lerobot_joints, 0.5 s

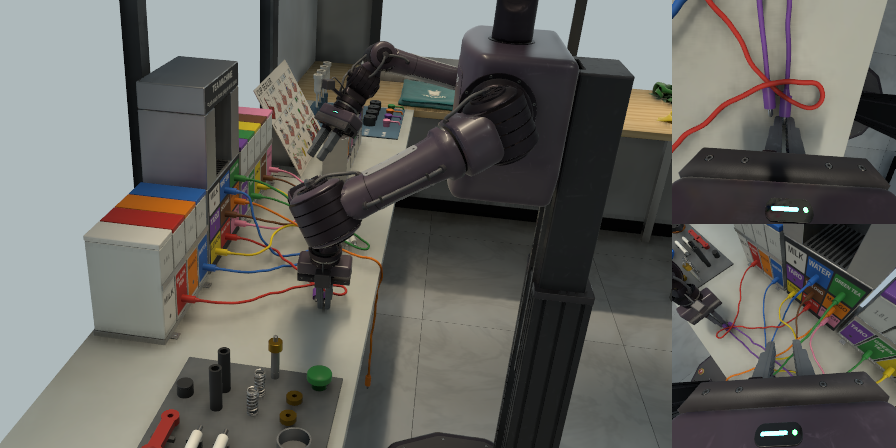R joints -20 64 26 119 -70 3 56, 442 -301 1014, 43 51 -74, 77 -64 0, 24. L joints 62 22 -101 95 -60 -24 68, 365 -4 784, 0 -17 -98, -100 -4 0, 5. Torso joints 785. Base. Camera 181 1315 1620, 11 -89 -44, -99 -15 5
{"right_j1.pos": -20.1, "right_j2.pos": 63.6, "right_j3.pos": 26.3, "right_j4.pos": 119.1, "right_j5.pos": -69.8, "right_j6.pos": 3.2, "right_j7.pos": 55.7, "right_grip.pos": 22, "left_j1.pos": 62.4, "left_j2.pos": 22.0, "left_j3.pos": -100.5, "left_j4.pos": 94.5, "left_j5.pos": -60.0, "left_j6.pos": -23.5, "left_j7.pos": 67.9, "left_grip.pos": 5, "t1.pos": 784.8, "forward.pos": 0.0, "left.pos": 0.0, "turn_left.pos": 0.0}

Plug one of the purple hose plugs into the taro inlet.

{"right_j1.pos": -20.2, "right_j2.pos": 63.6, "right_j3.pos": 26.3, "right_j4.pos": 119.1, "right_j5.pos": -69.9, "right_j6.pos": 3.3, "right_j7.pos": 55.7, "right_grip.pos": 22, "left_j1.pos": 62.7, "left_j2.pos": 32.0, "left_j3.pos": -101.9, "left_j4.pos": 102.3, "left_j5.pos": -58.0, "left_j6.pos": -23.9, "left_j7.pos": 64.3, "left_grip.pos": 0, "t1.pos": 784.6, "forward.pos": -0.1, "left.pos": -0.1, "turn_left.pos": 0.0}
